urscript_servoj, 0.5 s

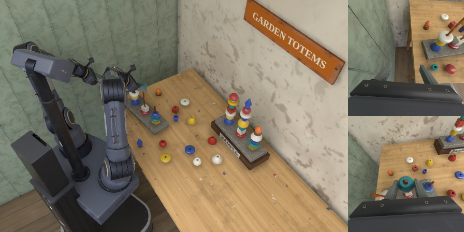R joints -59 42 -11 94 -59 58 103, 489 55 231, 66 -25 -71, -36 -93 0, 42. L joints 46 12 13 119 42 24 -101, 444 346 135, 58 -27 -76, -42 -91 0, 76. Torso joints 475. Base. Camera -353 -837 1428, 50 40 -76, 62 -78 0
servoj([-1.0217, 0.7381, -0.1963, 1.6433, -1.0333, 1.0182, 1.8023]) # right
rq_move(158) # right
servoj([0.8050, 0.2107, 0.2351, 2.0784, 0.7386, 0.4191, -1.7575]) # left
rq_move(79) # left
set_torso([0.475])
set_base([0.000, 0.000, 0.0000])

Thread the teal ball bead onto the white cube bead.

servoj([-1.0098, 0.8937, -0.2325, 1.7311, -1.1548, 0.8640, 2.0402]) # right
rq_move(180) # right
set_base([0.000, 0.000, -0.0001])
